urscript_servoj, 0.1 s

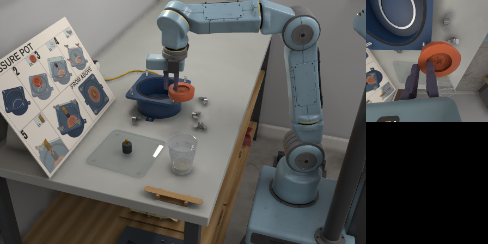R joints -12 7 5 88 -32 102 -117, 456 120 136, 1 0 -100, -97 -22 -1, 16. Torso joints 255. Camera 132 1173 732, 22 -81 -55, -96 -29 3
servoj([-0.2137, 0.1181, 0.0923, 1.5313, -0.5669, 1.7879, -2.0454])
rq_move(199)
set_torso([0.255])

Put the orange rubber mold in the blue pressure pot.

servoj([-0.1466, 0.2076, 0.0421, 1.4154, -0.5847, 1.8225, -2.0747])
rq_move(255)
